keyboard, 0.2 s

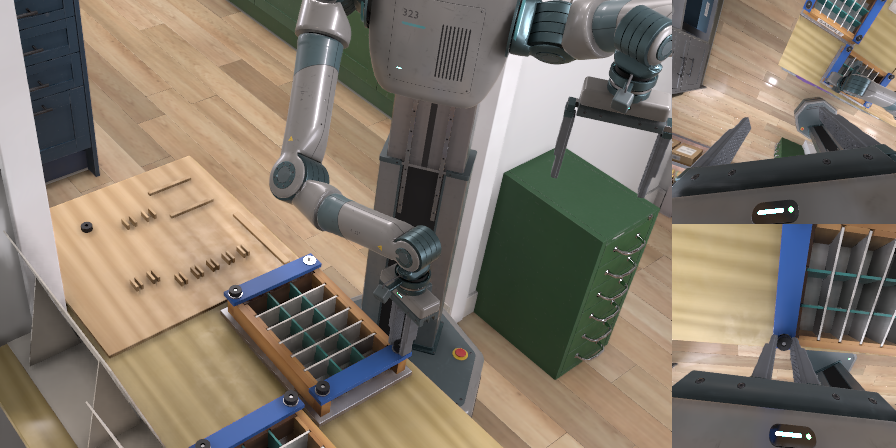R 228 1370 1250, 0 100 0, -57 0 82, 25. L 489 867 1170, 0 100 0, -96 0 28, 128. Base. Camera 2320, 5 65 76, 100 -7 0

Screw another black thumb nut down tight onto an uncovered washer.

R> q17 z15
